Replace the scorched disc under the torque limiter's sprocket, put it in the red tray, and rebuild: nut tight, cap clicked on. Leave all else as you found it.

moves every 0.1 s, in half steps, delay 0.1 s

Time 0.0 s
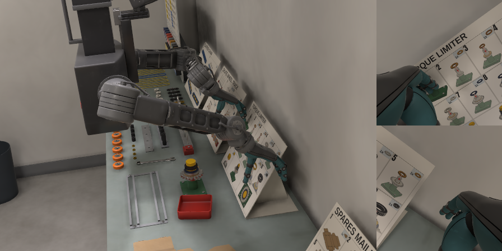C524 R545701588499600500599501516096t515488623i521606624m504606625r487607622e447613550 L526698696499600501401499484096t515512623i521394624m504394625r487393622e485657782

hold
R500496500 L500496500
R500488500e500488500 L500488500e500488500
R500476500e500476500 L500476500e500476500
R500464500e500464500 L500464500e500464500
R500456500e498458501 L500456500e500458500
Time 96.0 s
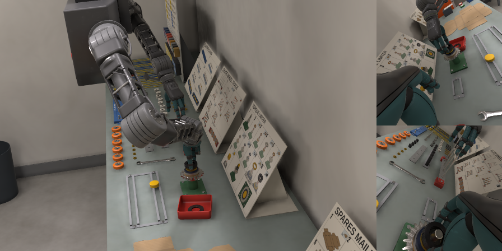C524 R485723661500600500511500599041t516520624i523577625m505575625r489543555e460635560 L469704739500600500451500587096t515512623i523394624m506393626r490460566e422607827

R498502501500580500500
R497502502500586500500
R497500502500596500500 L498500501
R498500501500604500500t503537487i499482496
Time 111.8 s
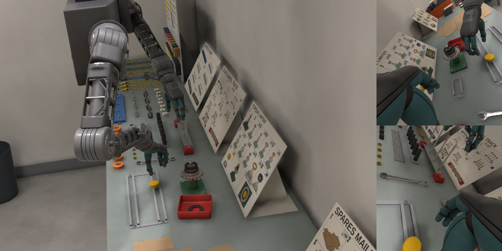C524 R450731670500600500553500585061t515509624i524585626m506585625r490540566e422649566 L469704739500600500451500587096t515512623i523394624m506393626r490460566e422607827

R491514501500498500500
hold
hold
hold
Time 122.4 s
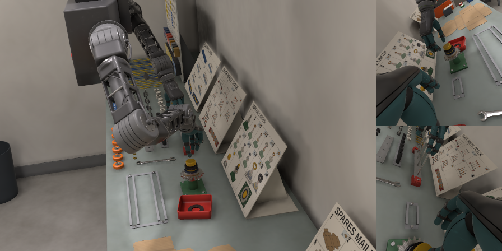C524 R486712665500600500536500593042t515520624i524577625m506577625r490541566e453638560 L469703739500600500451500587096t515512623i523394624m506393626r490460566e422607827

R495490484
R497498495
hold
hold
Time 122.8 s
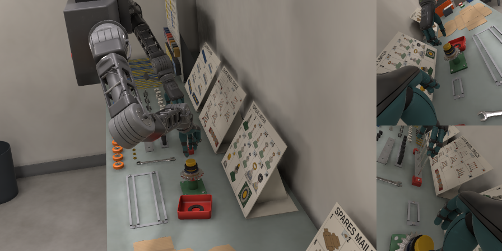C524 R485709662500600500536500593044t515517624i524577625m506577625r490541566e452633556 L469704739500600500451500587096t515512623i523394624m506393626r490460566e422607827

R499496484500504500500t500494500i500506500m500506500
R501490467500510500500t500482500i500518500m500518500
R503486444500516500500
R508486429500522500500
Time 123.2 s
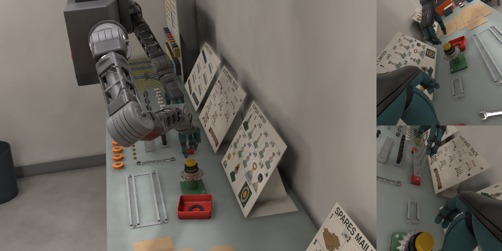C524 R485709658500600500539500592059t515511624i524584626m506584626r490541566e451630554 L469704739500600500451500587096t515512623i523394624m506393626r490460566e422607827

R513490414500526500500t500496500
R516494408500526500500
R516496408500526500500
R511494415500524500500
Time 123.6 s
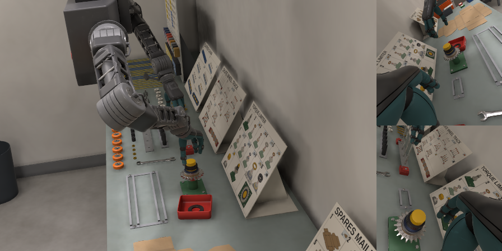C524 R487706642500600500554500584080t515499624i524594625m506594625r490541566e448612547 L469704739500600500451500587096t515512623i523394624m506393626r490460566e422607827

R507492435500518500500
R505492455500512500500
R502496477
hold
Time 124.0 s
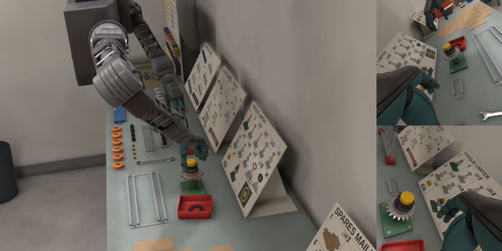C524 R488705628500600500565500576080t515499624i524594625m506594625r490541566e449596545 L469704739500600500451500587096t515512623i523394624m506393626r490460566e422607827

hold
hold
hold
hold
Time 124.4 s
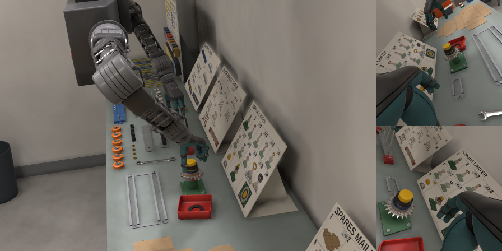C524 R489705627500600500565500576080t515499624i524594625m506594625r490541566e449595545 L469704739500600500451500587096t515512623i523394624m506393626r490460566e422607827

hold
hold
hold
hold
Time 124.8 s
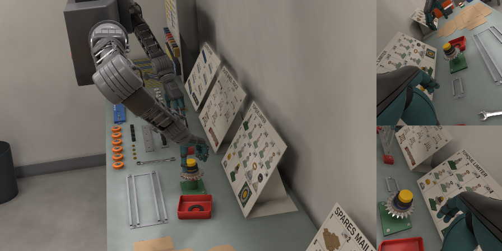C524 R489705627500600500565500576080t515499624i524594625m506594625r490541566e449595545 L469704739500600500451500587096t515512623i523394624m506393626r490460566e422607827

done
